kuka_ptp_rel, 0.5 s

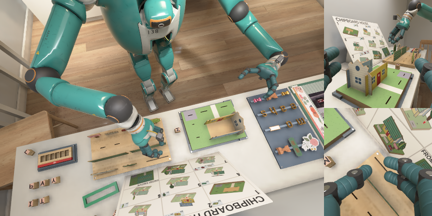R joints 54 61 -37 100 64 -71 95, 573 -257 940, 48 20 -85, 58 -80 14, 16, tips 0 -17 145, 12 16 146, -12 16 147. L joints 38 35 -10 55 139 -79 -11, 552 200 949, 25 -95 18, -97 -26 -4, 105, tips 0 61 146, 12 -61 146, -12 -60 146. Torso joints 482. Base. Camera 651 -266 1524, -33 15 -93, 49 87 -3

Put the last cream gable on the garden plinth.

R: PTP_REL {A1 -5.67, A2 9.06, A3 6.33, A4 -14.34, A5 22.30, A6 -0.23, A7 -41.88}
R: GRIP(15.3)
L: PTP_REL {A1 0.04, A2 -0.01, A3 -0.01, A4 -0.08, A5 0.00, A6 -0.03, A7 -0.02}
L: GRIP(105.0)
